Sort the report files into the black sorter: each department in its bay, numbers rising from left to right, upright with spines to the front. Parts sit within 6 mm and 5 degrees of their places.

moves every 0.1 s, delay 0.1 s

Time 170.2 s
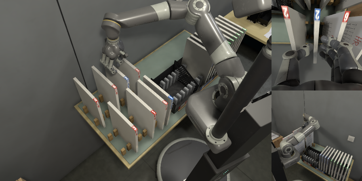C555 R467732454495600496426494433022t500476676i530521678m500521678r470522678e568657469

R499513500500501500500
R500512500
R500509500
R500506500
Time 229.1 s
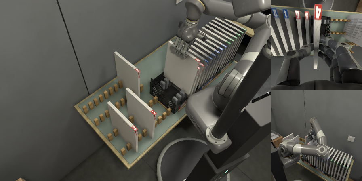C555 R562716464494600495426492433010t500480675i530514677m500514678r470514678e659679466

R498526499
R498531498501500500500e500522502
R497532496501500499500t500519492m500488495r500489495
R495529496501500498500
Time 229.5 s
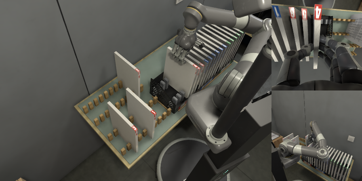C555 R561728464494600496426493433010t500480675i530514677m500514678r470514678e660686467

R496522496501500498500
R498514498
R500507499
R500505499
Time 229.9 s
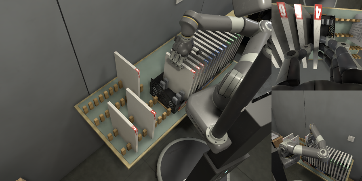C555 R560737463496600497426495433010t500480675i530514677m500514678r470514677e658689468

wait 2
R499503499t500510497i500495498m500494498r500495498
Rt500499500i500499500m500499500r500499500
Rt500498500i500502500m500502500r500502500
Rt500498500i500503500m500503500r500503500
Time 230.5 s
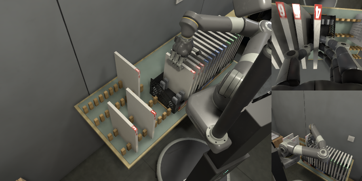C555 R560737463497600497426496433011t500479675i530514677m500514678r470514677e658689468

R500503500t500498500i500504500m500504500r500504500
Ri500503500m500503500r500503500
Rt500498500
hold
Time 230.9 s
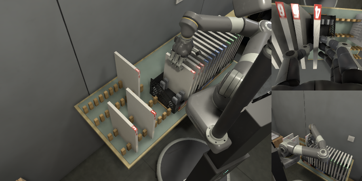C555 R559737463497600498426496433017t500477675i530517677m500517678r470518678e658689468

R500499500
R500493500e499501500
R498486497t500499500e495497502
R494480492499500500500e489492506
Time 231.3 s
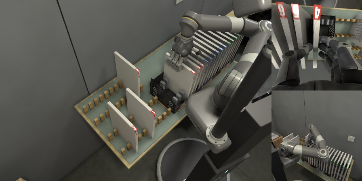C555 R559736463497600497426496433019t500476675i530518677m500518678r470518677e658689468

R485480484t500501500
R474484475i500502500m500503500r500502500
R465489466t500502500r500503500e454497523
R460493459i500503500m500503500e442503525
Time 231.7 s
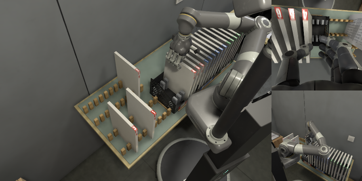C555 R553728456497600497426495433019t500475675i530518677m500518678r470518677e649685473

R457496455i500502501e434504523
R456498455t500500501r500501501e431502518
R456500455499500501500e429504512
R457500454e428504506
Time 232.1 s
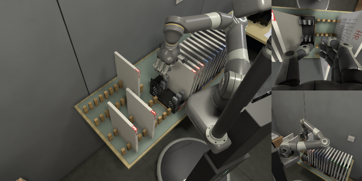C555 R535726437497600497426496433021t500477675i530521678m500521678r470521678e621685482

R457500455e429502500
R456500455e430503495
R456501455499500502500e431504488
R456501455e435500483
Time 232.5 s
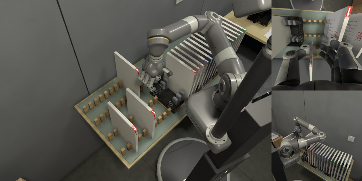C555 R516726417497600497426495433021t500476676i530521678m500521678r470521678e588685482

R456500455e438499479
R456500455e440499474
R457503456e445500471
R459507458e451503470
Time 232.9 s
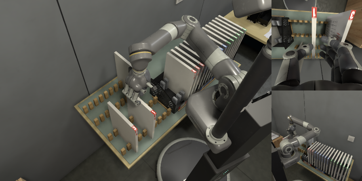C555 R497726397496600496426495433021t500476676i530521678m500521678r470521678e559684473

R465509465e461507474
R473510474
R482510484499500502500
R491507492
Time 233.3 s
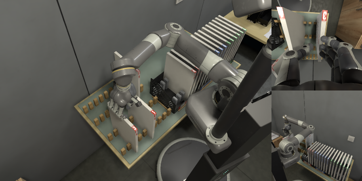C555 R481729381496600496426495433021t500476676i530521678m500521678r470521678e541685460

R496504497
R498501500
hold
hold
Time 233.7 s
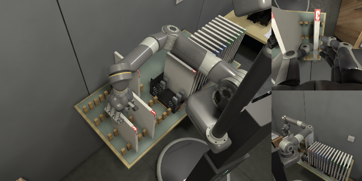C555 R479731378495600496426493433021t500476676i530521678m500521678r470521678e539686458

hold
R500505500
R499511500
R499513500
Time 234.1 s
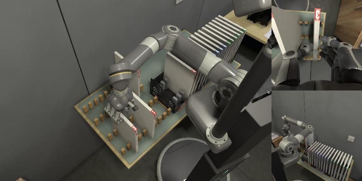C555 R479732378495600495426493433021t500476676i530521678m500521678r470521678e539687459

R499512500
R500509500
R501505500e499508502
hold
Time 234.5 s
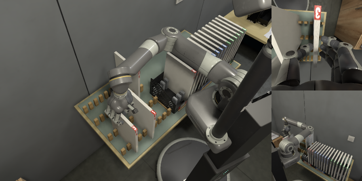C555 R478737378495600496426493433021t500476676i530521678m500521678r470521678e539690459

hold
hold
R500501500
hold
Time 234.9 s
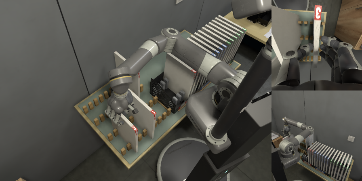C555 R478738378495600495426493433021t500476676i530521678m500521678r470521678e539691459

hold
R500501500t500506500i500495500m500496500r500494500
R501503500
Ri500495500m500496500r500494500
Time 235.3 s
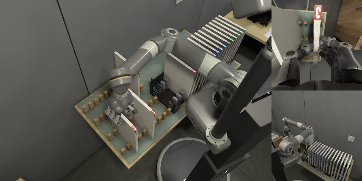C555 R478738378495600495426493433018t500478676i530519678m500520678r470519679e539691459

Rt500506500i500495500m500495500r500494500
Rt500500499i500499499r500499499
Rt500502499i500499499m500499500r500498499
Rt500510496i500495498m500497498r500494497
Rt500519492i500491497m500493497r500490496
Rt500524489i500488496m500490496r500487495
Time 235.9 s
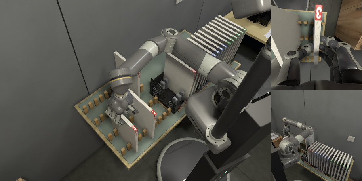C555 R478739378495600495426493433013t500480676i530516678m500516678r470516678e539691459

R500499500m500490496
R500494500r500487495
R500487500i500488496
R500478500m500490496
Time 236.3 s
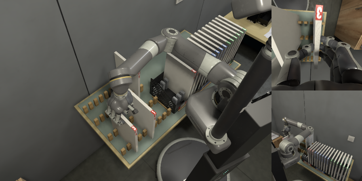C555 R478737378495600495426493433010t500482676i530516678m500516678r470516678e539691459

R501471500499500500500e500484499
R501473500e500487499
R501481500
R500490500
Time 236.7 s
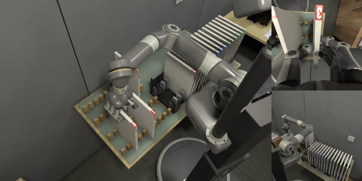C555 R478727378495600494426492433010t500482676i530516678m500516678r470516678e539685458

hold
hold
hold
R501487500500500501500
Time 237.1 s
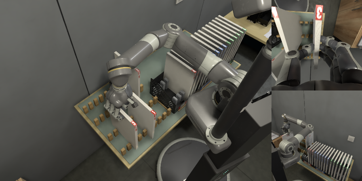C555 R478726378495600495426492433010t500482676i530516678m500516678r470516678e539683458

R502473501
R504462503e503479499
R506455505
R508448508
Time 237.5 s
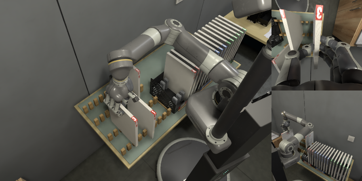C555 R479713379494600494426491433010t500482676i530516678m500516678r470516678e540677458

R510442510500500500500e513463499
R512440511e515463498
R513440512e518459496
R513441513e522457495
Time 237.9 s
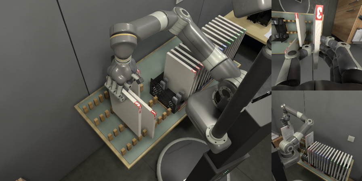C555 R484688384493600494426491433010t500482676i530516678m500516678r470516678e545661457

R515442513
R517446516e533454493
R521453520e541456495
R527466526e547467501
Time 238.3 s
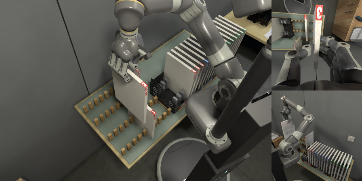C555 R490664390493600494426491433010t500482676i530516678m500516678r470516678e557642455

R532478531e551477507
R534492534e551488512
R535502535
R536513536
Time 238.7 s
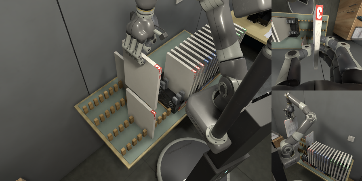C555 R504657404493600494426491433010t500482676i530516678m500516678r470516678e579632458

R537521538e544521525
R538529538e544528525
R537534537e545530522
R536537535e547530517
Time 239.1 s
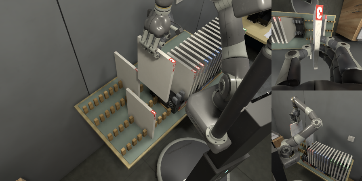C555 R521667420493600494426490433010t500482676i530516678m500516678r470516678e599641469

R535538534e548531513
R535539534e549532509
R534538535e550529503
R534537534e550528498
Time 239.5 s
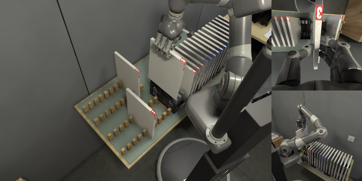C555 R536685435493600494426491433010t500482676i530516678m500516678r470516678e620656475

R534537532e549527494
R531535530e545524491
R527531527e541519488
R522525521e531515489
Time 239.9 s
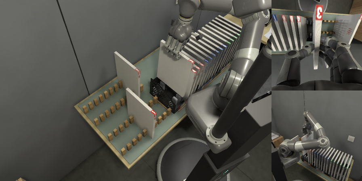C555 R550701449493600494426491433010t500482676i530516678m500516678r470516678e642669473

R516518515
R509511509
R504505505
R502501502
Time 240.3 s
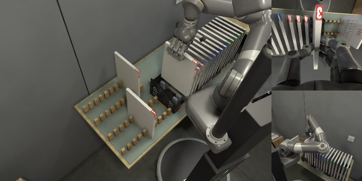C555 R556708455493600494426491433010t500482676i530516678m500516678r470516678e652674469

hold
hold
Rt500521491i500487495m500489496r500488496
hold
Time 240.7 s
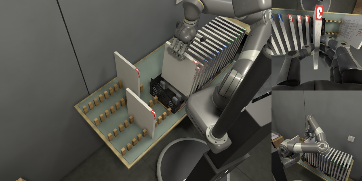C555 R557709456493600494426491433010t500482676i530516678m500516678r470516678e653674469

R499502501500499500500
R498506502
R497509503
R496510504
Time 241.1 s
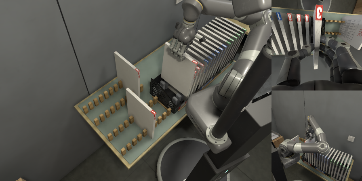C555 R556711456494600494427491432010t500482676i530515678m500516678r470516678e653675469

R497510503
R498509502e499508502
R499506501
R500502500
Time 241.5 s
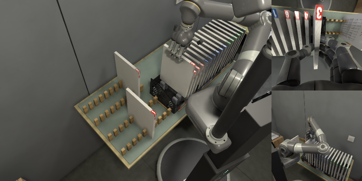C555 R555716458494600494427491432010t500482676i530515678m500516678r470516678e652678470

hold
hold
R500506500
R500515501
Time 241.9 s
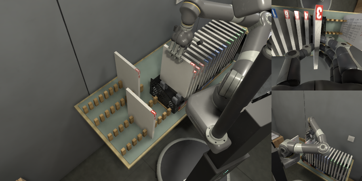C555 R555716458493600494427491432010t500482676i530515678m500516678r470516678e652678470

R500525501e504518501
R500531500e505523501
R498532498e500519501
R496529496500500498500e495514504
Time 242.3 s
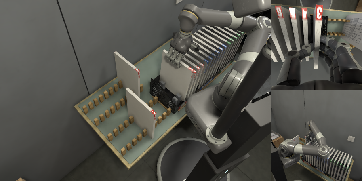C555 R554728458493600494427491432010t500482676i530515678m500516678r470516678e653685471

R497522497
R498514498
R500507499
R500504499
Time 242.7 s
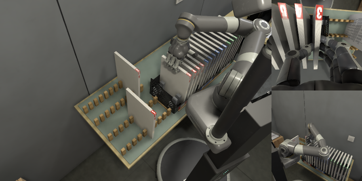C555 R553737457495600494426493433010t500482676i530516678m500516678r470515678e652690471

hold
hold
R500504499t500511496i500494498m500494498r500494498
Rt500499500i500499500m500499500r500499500
Rt500498500i500501500m500502500r500502500
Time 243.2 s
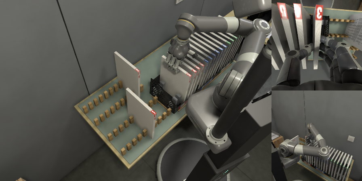C555 R553737457495600495426493433010t500482676i530516678m500516678r470515678e652690472

Rt500498500i500503500m500503500r500503500
Rt500497500i500504500m500504500r500504500
Rt500496500i500504500r500504500
Rt500495500i500503500
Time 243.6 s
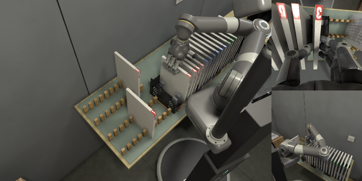C555 R553737457496600495427493432015t500480676i530518678m500518678r470518678e652690472

hold
Rt500495501
Rt500495501
R501498501t500495501
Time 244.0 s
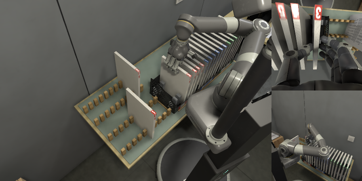C555 R553738456496600495427493432018t500478675i530521678m500520678r470521678e652690472

R501492501
R498485502t500495501
R491480502500500500500t500499500i500501500r500501500e488490506
R479480502t500502500m500501500
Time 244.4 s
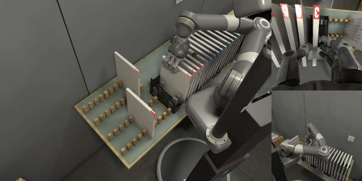C555 R553733457495600494427493433023t500474676i530521678m500520678r470521678e652688472

R466484505
R454489508e454489518
R445493509m500501500e445492518
R441496509e443494515
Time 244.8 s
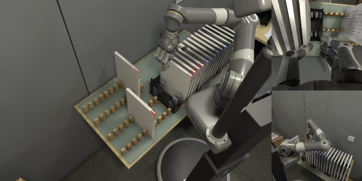C555 R536726460496600494427493432022t500476676i530522678m500521678r470521679e636682478

R440498509e444495511
R440500509e443494506
R440501509e446496503
R441503509501501502500e448499500
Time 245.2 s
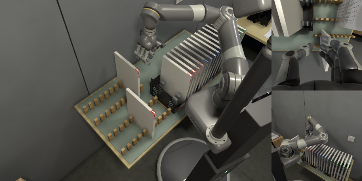C555 R510726463497600494427493433022t500476676i530522678m500521678r470522679e610679483

R444506509e451501497
R454510508e458502495
R466511506e471505496
R478509504e483508498
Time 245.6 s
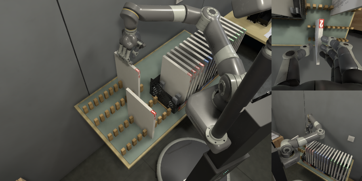C555 R487729467496600494426493433022t500476676i530522678m500521678r470522679e588678481

R488506503
R495504502
R499502501501500501500
R500500500
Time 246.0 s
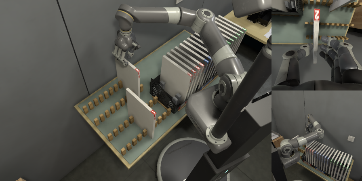C555 R482731468495600495426493433022t500476676i530522678m500521678r470522679e582680481

hold
hold
R500506500
R501512500
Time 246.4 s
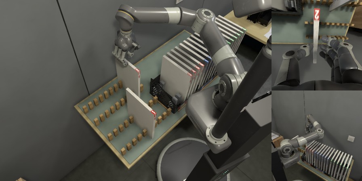C555 R482731468495600495426493433022t500476676i530522678m500521678r470522679e583680481

R501513501
R500511501
R500508500
R500506499
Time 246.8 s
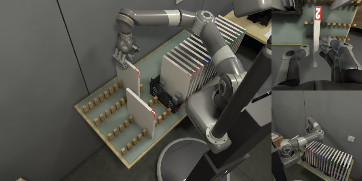C555 R482737468495600495426493433022t500476676i530522678m500521678r470522679e583683481

hold
hold
hold
R500501500t500505500i500494500m500495500r500494500
R500503500
